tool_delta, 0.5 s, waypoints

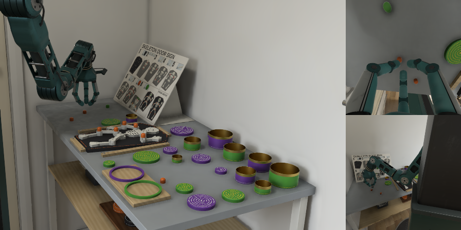R -344 539 1837, 1 100 0, 15 -1 -99, 20, tips 0 -18 152, 16 9 152, -16 9 152. Base. Camera 593, 1 30 95, 100 -4 0

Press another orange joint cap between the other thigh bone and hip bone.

R492489515501499499501t500500500i499500500m500500500
